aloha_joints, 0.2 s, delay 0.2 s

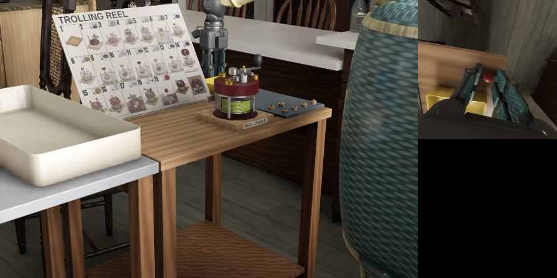R joints 124 32 32 71 -48 -68 29, 910 -379 26, 0 0 -100, -22 -98 0, 31. Torso joints 439. Camera -363 1101 473, 62 -71 -33, -75 -66 1
[2.158, 0.555, 0.563, 1.242, -0.840, -1.190, 0.503, 0.28, 0.439]

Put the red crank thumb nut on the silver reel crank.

[2.152, 0.555, 0.560, 1.244, -0.841, -1.180, 0.503, 0.28, 0.439]
